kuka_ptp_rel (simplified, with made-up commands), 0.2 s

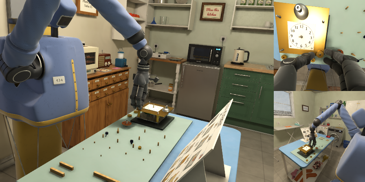R joints 142 3 -123 116 -41 36 -76, 565 131 107, -1 -1 -100, 17 -99 1, 27, tips 0 -25 177, 15 24 178, -15 24 178. Torso joints 455. Base. Camera 1141 -782 472, -53 81 -26, 82 57 8

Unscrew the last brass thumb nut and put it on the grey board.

PTP_REL {A1 -1.84, A2 1.35, A3 1.97, A4 -0.15, A5 -2.80, A6 -0.71, A7 20.03}
GRIP(27.2)
